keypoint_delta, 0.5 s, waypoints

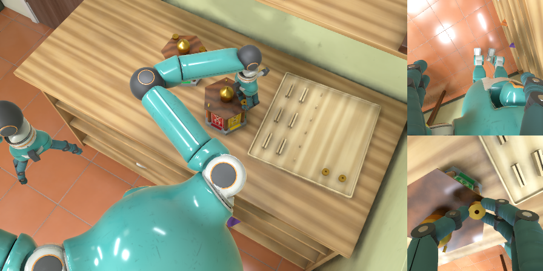R 101 1101 684, 0 100 0, 56 0 -83, 14, tips 0 -16 145, 12 16 146, -12 15 146. L -421 881 372, 0 100 0, 88 0 47, 126, tips 0 75 145, 12 -74 147, -12 -74 147. Base. Camera 1257, -3 89 45, 100 3 0

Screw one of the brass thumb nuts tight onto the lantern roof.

R500508500508499489492499512t500514494i500489496m500490496 L500500500 B500500500
